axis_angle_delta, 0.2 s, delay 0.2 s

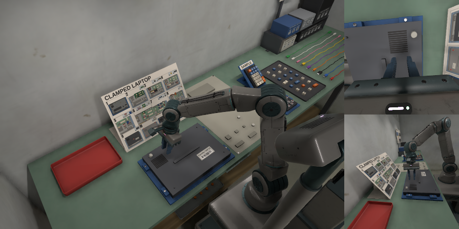R 413 283 91, -1 19 -98, 100 6 0, 25. Base. Camera -131 597 986, 58 -37 -73, -56 -83 -2

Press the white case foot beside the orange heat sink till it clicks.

position: 3.4 5.1 -0.7; rotation: 1.00 0.05 0.01 7.0
base: 0.0 0.0 0.0
